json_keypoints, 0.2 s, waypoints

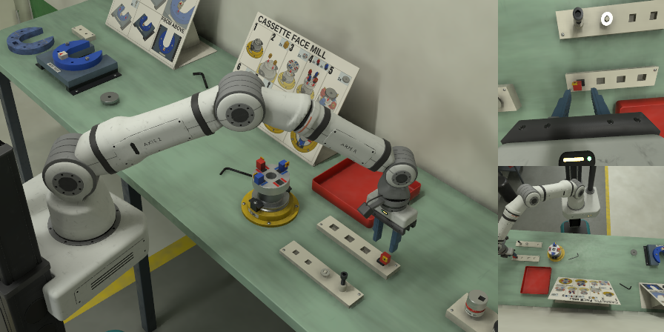R 484 -553 85, 0 0 -100, 17 99 0, 38. Camera -615 -1025 1255, 60 48 -64, 63 -78 1
{"arm": {"points": [484.4, -552.9, 204.8, 479.4, -581.8, 84.9, 489.0, -524.9, 84.7]}}

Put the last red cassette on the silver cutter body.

{"arm": {"points": [486.4, -558.3, 196.8, 481.4, -587.7, 77.0, 491.5, -530.9, 76.6]}}
